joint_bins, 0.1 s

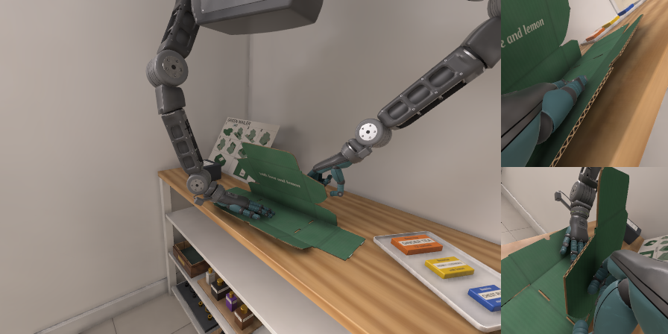R joints 24 68 -110 112 25 -6 -19, 65 -218 899, -1 0 -100, -7 100 0, 24, tips 17 20 106, 16 75 107, 6 44 75, -10 40 66. L joints -37 -2 -17 50 -43 35 0, -10 15 741, 18 -22 -96, -57 77 -29, 29, tips 56 -104 74, 27 -143 98, 5 -153 102, -17 -144 99. Torso joints 721. Base. Camera -619 -440 1185, 78 56 -29, 59 -81 3

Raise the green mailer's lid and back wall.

131 118 124 119 130 130 128 66 128 128 128 128 128 128 128 128 128 128 128 128 128 128 128 128 128 128 128 37 128 128 128 128 128 128 128 128 128 128 128 128 128 128 128 128
